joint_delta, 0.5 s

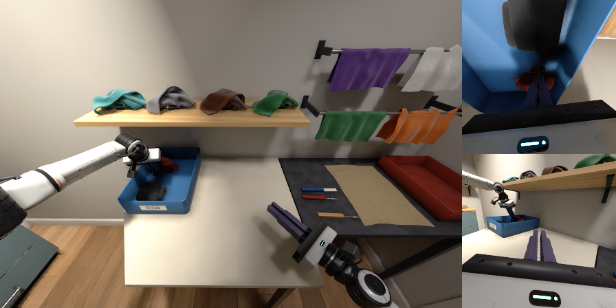R joints -24 26 -6 118 113 -22 92, 443 -136 132, 78 63 0, 63 -78 -7, 7. L joints 71 39 -79 59 -120 57 -142, 702 360 68, 49 10 -87, -19 98 1, 4. Torso joints 394. Base. Head 0 38. Camera 156 0 576, 79 0 -61, 0 -100 0

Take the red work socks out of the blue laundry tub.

R500500500500500500500501 L504500499507499514511496 B500500500
